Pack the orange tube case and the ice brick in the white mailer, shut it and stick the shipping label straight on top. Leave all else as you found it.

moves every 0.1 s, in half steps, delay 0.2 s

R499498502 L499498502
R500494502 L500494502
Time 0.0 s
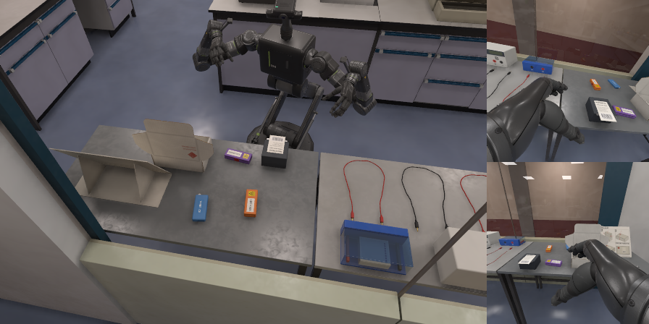C549 R478734634548567444460460418096t515488623i521606624m504606625r487607622l472604602e434781707 L597746558426564481486514598096t515512623i521394624m504394625r487393622l472396602e662788610

R501484504e498480517 L500484502e498488500
R501472504498500500500e499464529 L501470504498500500500e499476502
R500460506e502452534 L501458506e500464506
R501452506e503444528 L501450506e501454506
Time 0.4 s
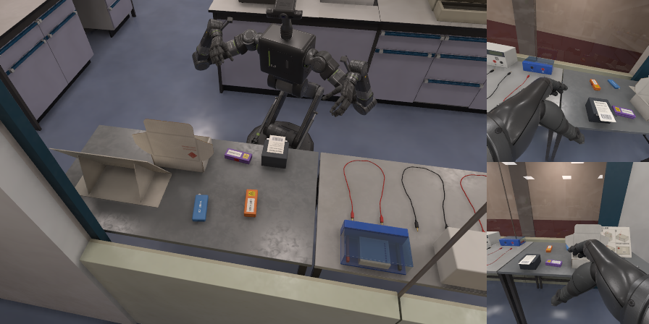C549 R478731634548567443460459418096t515488623i521606624m504606625r487607622l472604602e434777710 L597743558426564481486514598096t515512623i521394624m504394625r487393622l472396602e662786610

R501442504e503434522 L500440502e505442503
R500444500e505438519 L498444500e505442505
R498448500e506442517 L498448500e503446505
R498452500e506446517 L498450500e502450508
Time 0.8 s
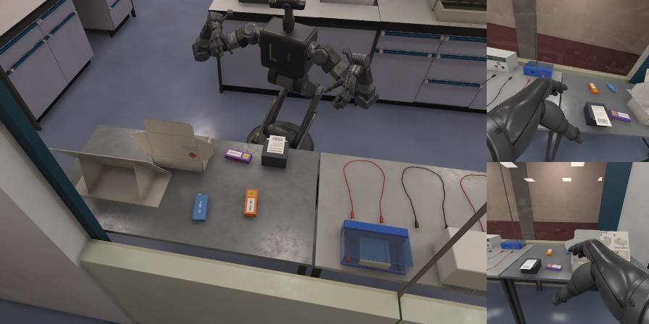C549 R478721635548567443460459418096t515488623i521606624m504606625r487607622l472604602e434765714 L598733558426564480486514598096t515512623i521394624m504394625r487393622l472396602e663775611

R498452500e506448517 L500452500e501452506
R498456500e506452517 L500456500e502456508
R498456500e506450515 L498456500e501454506
R498458500e505454513 L498456500e501456506
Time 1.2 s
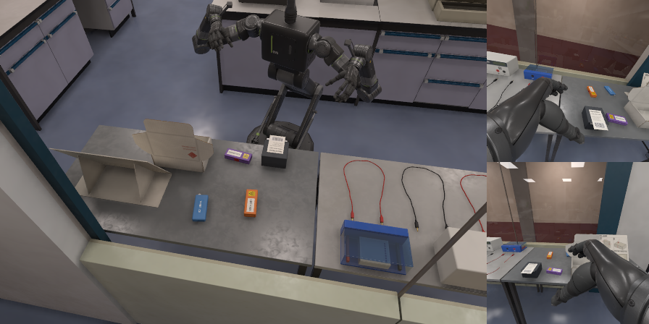C549 R478711635548567443460459418096t515488623i521606624m504606625r487607622l472604602e436755717 L598723558426564480486514598096t515512623i521394624m504394625r487393622l472396602e663765612

R498456499e504452509 L498456500e501456504
R498458499e504454509 L498458499e501458504
R498458499e504454509 L498456499e500456502
R498460500e504456509 L498458500e499458504
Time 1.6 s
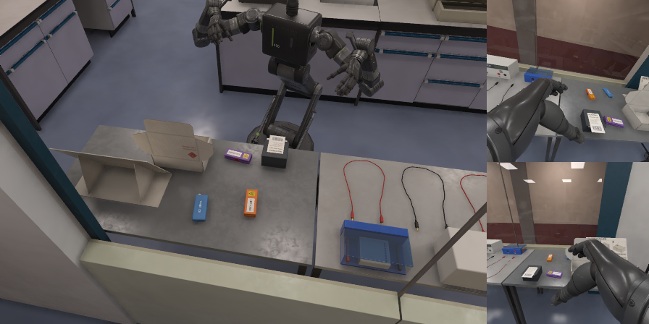C549 R478703634548567443460459418096t515488623i521606624m504606625r487607622l472604602e436745720 L598715558426564480486514598096t515512623i521394624m504394625r487393622l472396602e663757613

R498458500e504452507 L498456500e499456504
R498456500e502450508 L498456500e499454502
R498458499e502452508 L498458499e499456502
R498460499e502454508 L498460499e499458502
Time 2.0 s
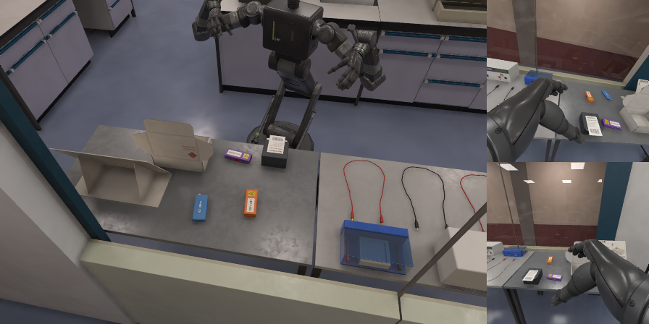C549 R478695634548567443460459418096t515488623i521606624m504606625r487607622l472604602e437736721 L598706558426564480486514598096t515512623i521394624m504394625r487393622l472396602e663748613

R498458499502500500500e502452508 L498458500502500500500e498458500
R498460500e501452512 L498460500e497460503
R498470500e502460516 L498468500e493470504
R498484500e501476514 L498482500
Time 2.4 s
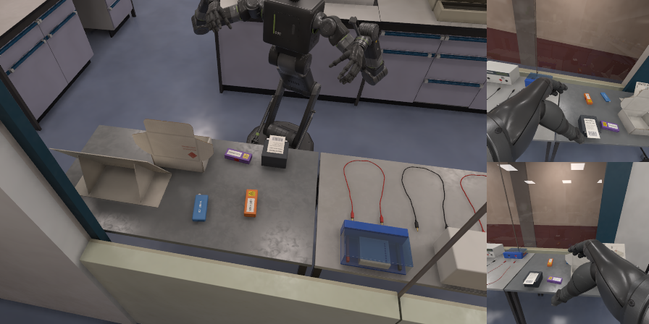C549 R478687634548567444460460418096t515488623i521606624m504606625r487607622l472604602e437727723 L598699558426564481486513598096t515512623i521394624m504394625r487393622l472396602e663740614

hold
hold
hold
hold
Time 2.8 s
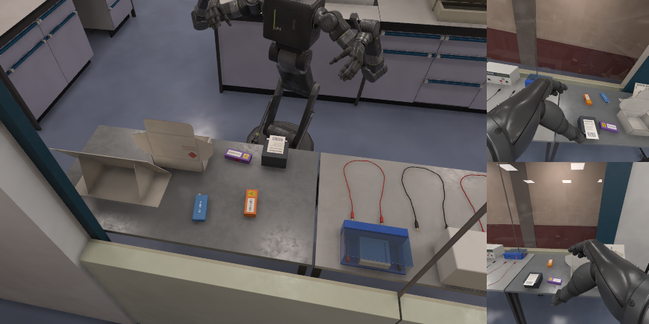C549 R478685634548567444460460418096t515488623i521606624m504606625r487607622l472604602e438724725 L597697558426564481486513598096t515512623i521394624m504394625r487393622l472396602e662738614

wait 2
B504501506
B511503516
B520505529
B528507541
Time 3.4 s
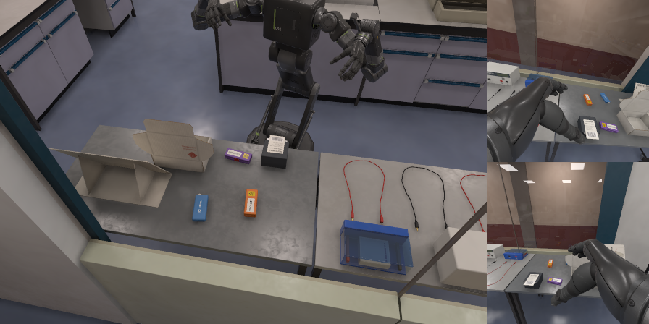C549 R478685633549567444461459417096t515488623i521606624m504606625r487607622l472604602e436724720 L599696558426564480485514598096t515512623i521394624m504394625r487393622l472396602e663738614

B536509552
B541511560
B547513569
B550514574
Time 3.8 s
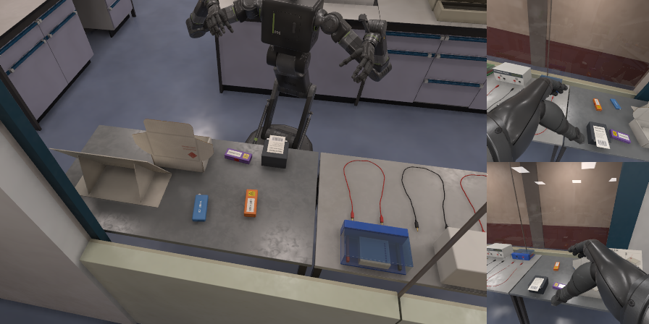C549 R483685608556567451472460413096t515488623i521606624m504606625r487607622l472604602e431724686 L613697550430564470472514595096t515512623i521394624m504394625r487393622l472396602e670738615

B551515575
B551515576
B551515576
B549514572
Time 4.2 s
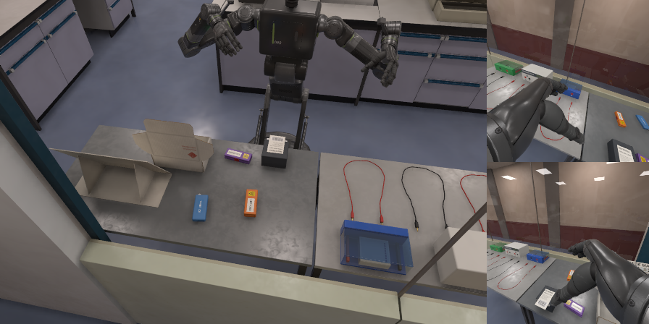C549 R500685570565567465492460409096t515488623i521606624m504606625r487607622l472604602e431724634 L639697542438565456452513587096t515512623i521394624m504394625r487393622l472396602e681738619

B546513567
B540511559
B534509550
B527507539
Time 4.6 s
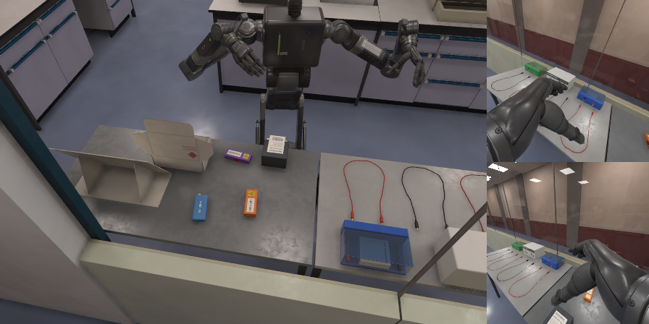C549 R523685538571567479512460409096t515488623i521606624m504606625r487607622l472604602e442724589 L665697540448565444435513575096t515512623i521394624m504394625r487393622l472396602e690738624

B518504527
B510502514
hold
hold
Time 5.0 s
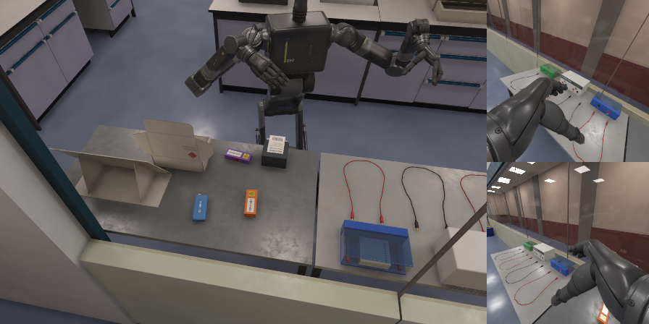C549 R538685525573567487521460411096t515488623i521606624m504606625r487607622l472604602e449724570 L679697542455564438427513567096t515512623i521394624m504394625r487393622l472396602e693738627

hold
hold
L502500496
hold
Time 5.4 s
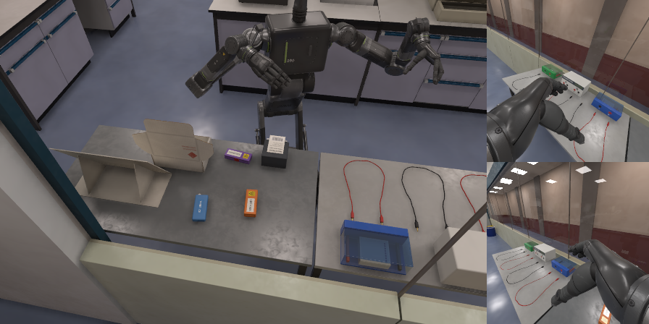C549 R537685525573567487521460411096t515488623i521606624m504606625r487607622l472604602e449724570 L678696542455564438427514567096t515512623i521394624m504394625r487393622l472396602e693738627

hold
hold
hold
E493503
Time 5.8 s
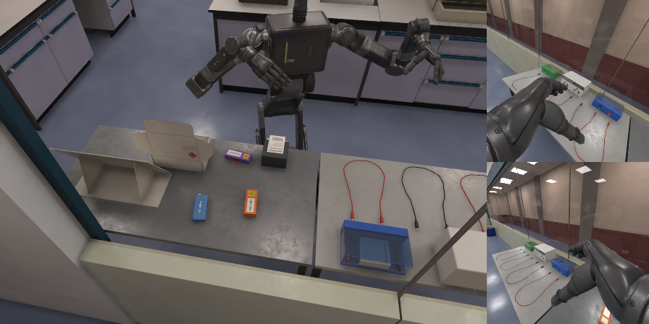C549 R538685525573567487521460411096t515488623i521606624m504606625r487607622l472604602e449724570 L679697542455564438427513567096t515512623i521394624m504394625r487393622l472396602e693738627

E473511
E442523
E409537
E381549
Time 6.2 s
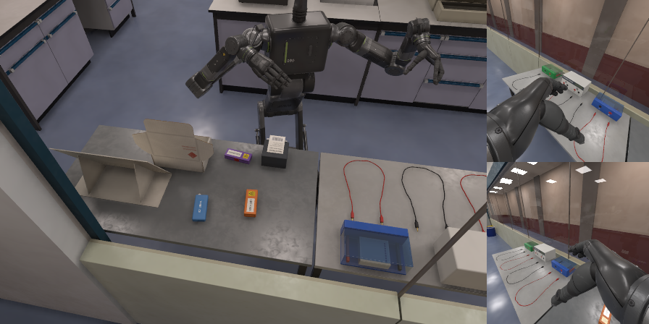C549 R538685525573567487521460411096t515488623i521606624m504606625r487607622l472604602e449724570 L679697542455564438427513567096t515512623i521394624m504394625r487393622l472396602e693738627

E362557
E353560
E356558
E371552
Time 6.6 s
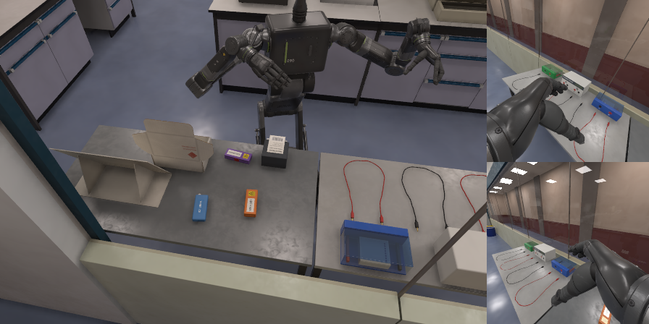C549 R538685525573567487521460411096t515488623i521606624m504606625r487607622l472604602e449724570 L679697542455564438427513567096t515512623i521394624m504394625r487393622l472396602e693738627

E397542
E430529
hold
hold
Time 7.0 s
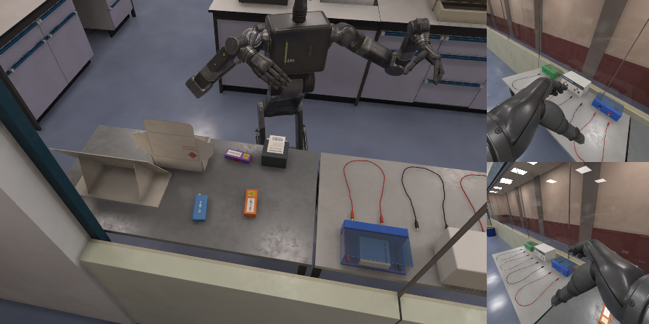C549 R538685525573567487521460411096t515488623i521606624m504606625r487607622l472604602e449724570 L679697542455564438427513567096t515512623i521394624m504394625r487393622l472396602e693738627

hold
hold
hold
hold
hold
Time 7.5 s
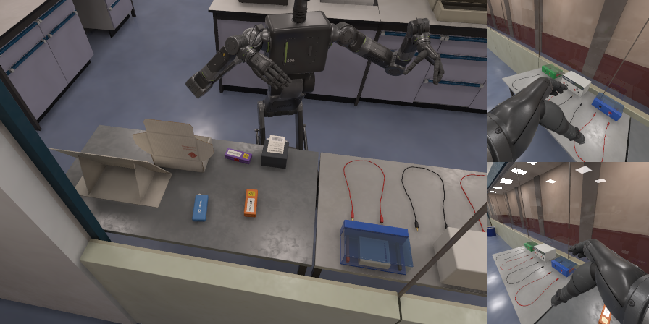C549 R538685525573567487521460411096t515488623i521606624m504606625r487607622l472604602e449724570 L679697542455564438427513567096t515512623i521394624m504394625r487393622l472396602e693738627

R491502478504506496500t500501500r500496500l500497501
R483506456509514492500t500508502i500496501m500498500
R473510430515522489500t500502501i500498501r500499500l500499500
R467514413517528486500t500507502i500497501m500498500r500499500l500500501
R462518404522532485500t500499500m500497500l501498501
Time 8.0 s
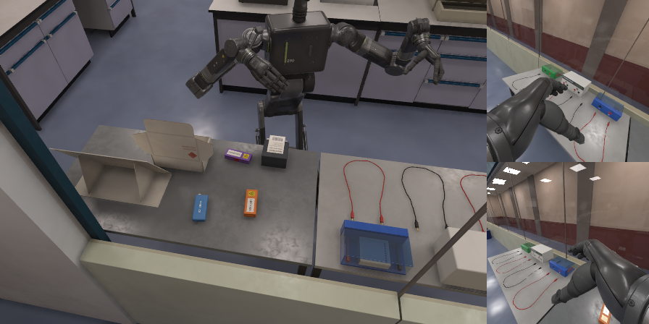C549 R535686518575565485512464408096t515493624i521603625m504605625r488603622l472601603e450725570 L679697542455564438427513567096t515512623i521394624m504394625r487393622l472396602e693738627

R461524403522534485500i500499500m500498500r500499500
R459530407520534487500l500499501
R456538409520534487500
R453546412519534488500
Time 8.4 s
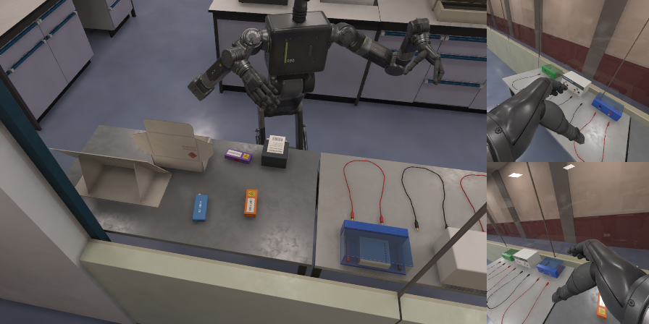C549 R528690498577560477489477403095t515492624i521602625m504603625r488603622l473600604e452726568 L679697542455564438427513567096t515512623i521394624m504394625r487393622l472396602e693738627

R452550414520534489500l500501499
R452556416519536491500
R449562419520536492500
R446568425519536494500
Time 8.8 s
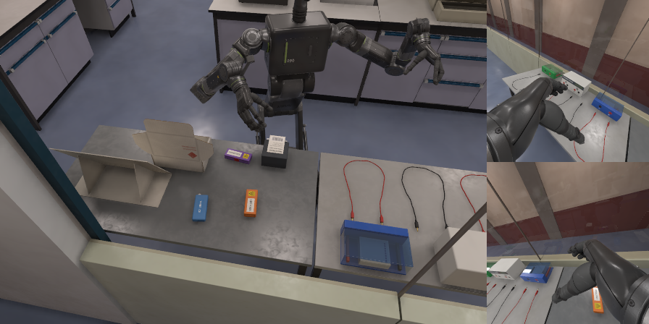C549 R518700481575557468466492406096t515492624i521602625m504603625r488603622l473599605e455729566 L679697542455564438427513567096t515512623i521394624m504394625r487393622l472396602e693738627

R446572430520536495500
R445574436519536496500
R445578442517536498500
R442582447517536501500
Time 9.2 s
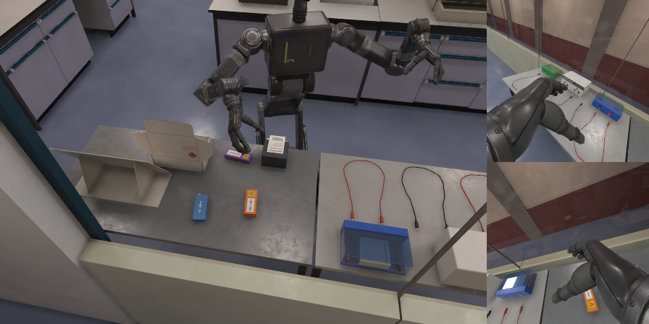C549 R507715466569559458444506417096t515492624i521602625m504603625r488603622l473598605e459732564 L679697542455564438427513567096t515512623i521394624m504394625r487393622l472396602e693738627

R441584451517536501500
R439586458516536502500
R440588466516536502500
R439590473515536505500e514510495
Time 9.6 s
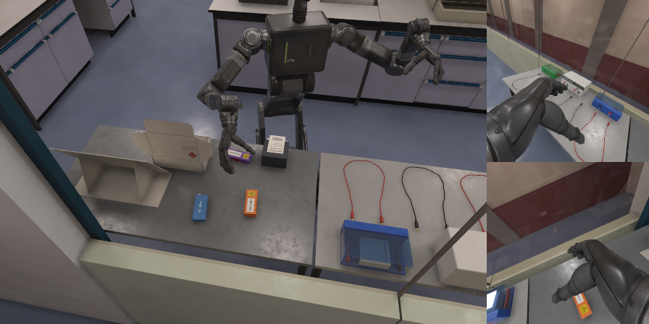C549 R495732456558565450426515434096t515492624i521602625m504603625r488603622l473598605e462735562 L679697542455564438427513567096t515512623i521394624m504394625r487393622l472396602e693738627

R437590477515536508500
R435590484515534510500
R437590488514534512500
R434592496512534513500
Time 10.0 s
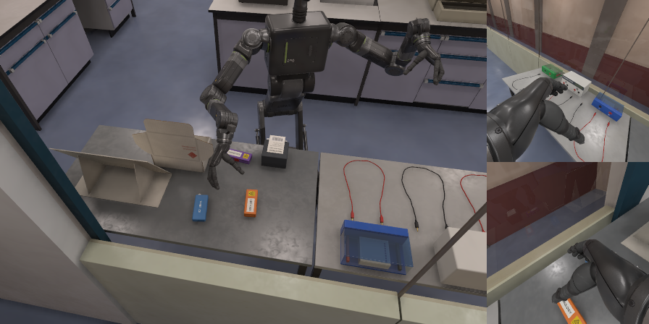C549 R483750451543572446413518455096t515492624i521602625m504603625r488603622l473598605e466737561 L679697542455564438427513567096t515512623i521394624m504394625r487393622l472396602e693738627

R433592502512534513500
R432588509512534516500
R433588513512532519500
R431584520511530523500e516508493
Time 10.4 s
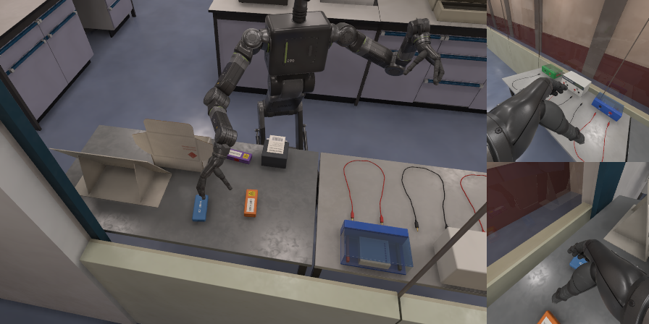C549 R469769450523580445403513478096t515492624i521602625m504603625r488603622l473598605e470740560 L679697542455564438427513567096t515512623i521394624m504394625r487393622l472396602e693738627

R431582526511530523500
R438566525508526520500
R454548521507520516500
R474526513504512510500
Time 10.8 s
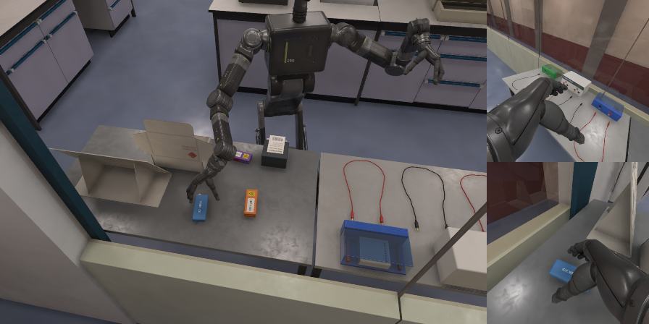C549 R455785455501586448400499497096t515492624i521602625m504603625r488603622l473598605e473742559 L679697542455564438427513567096t515512623i521394624m504394625r487393622l472396602e693738627

hold
hold
hold
hold
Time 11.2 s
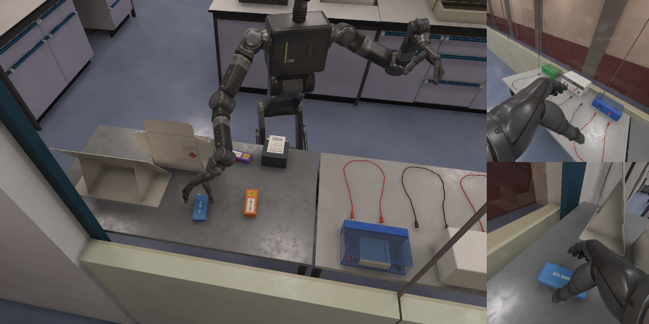C549 R451789456494586450400495503096t515492624i521602625m504603625r488603622l473598605e475742559 L679697542455564438427513567096t515512623i521394624m504394625r487393622l472396602e693738627

hold
hold
R499496501
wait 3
R500516500t500503500i500496500m500497500r500498500l499496502
R500534497500498500500t500505500i500494500m500495500r500495500l500494503
R500546494t500505500i500494500m500495500
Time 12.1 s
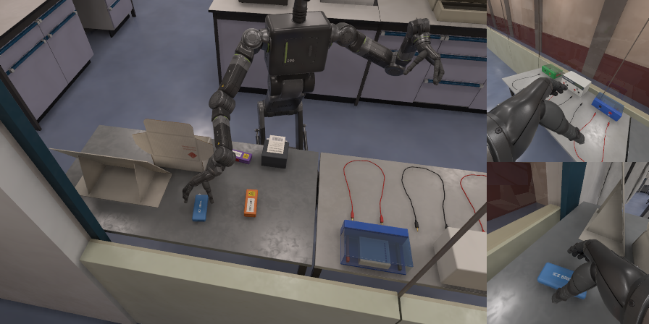C549 R451788456494586450400495503096t515492624i521602625m504603625r488603622l473598605e475742558 L679697542455564438427513567096t515512623i521394624m504394625r487393622l472396602e693738627

R500542494t500505500i500495500m500495500r500495500l500496502
R500532497t500505500i500494500m500495500r500495500l500496501
R500524500t500505500i500494500m500495500r500495500l500495501
R499512501t500505500i500494500m500495500r500495500l500496500
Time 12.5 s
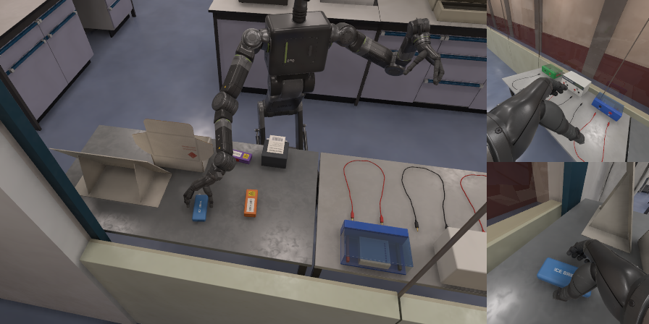C549 R452797455495587450400495502082t515499624i521594625m504596625r488597622l473591608e480743556 L679697542455564438427513567096t515512623i521394624m504394625r487393622l472396602e693738627

Rt500504500i500494500m500495500r500495500l499501499
Rt500504500i500494500m500495500r500495500l499506498
Rt500504500i500494500m500495500r500495500l499507498
Rt500504500i500495500m500495500r500495500
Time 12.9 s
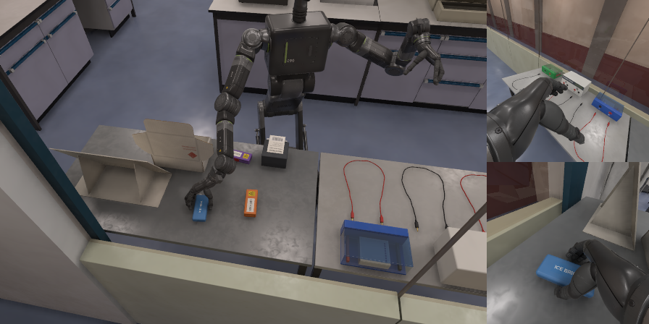C549 R451799455495587450400495502069t515504624i521586625m504590625r488591622l474584611e481743556 L679697542455564438427513567096t515512623i521394624m504394625r487393622l472396602e693738627

Rt500504500i500495500m500495500r500495500
Rt500504500i500495500m500495500r500495500
Rt500504500i500499500m500495500r499495500
Rt500499500m500495500r499495500
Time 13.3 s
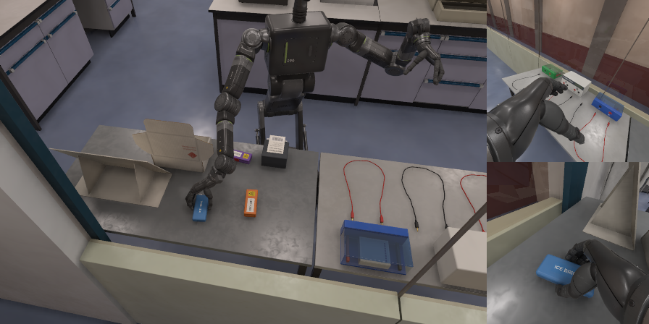C549 R451799455495587450400495502059t515509624i521580625m504584625r488586621l473589609e481743556 L679697542455564438427513567096t515512623i521394624m504394625r487393622l472396602e693738627

Ri500501500m500495500r499495500
Rm500495500r500495500
Rt500508500i500496500m500499500r500492500
R500494500t501522498i500490499m500497499r500494500l500501500
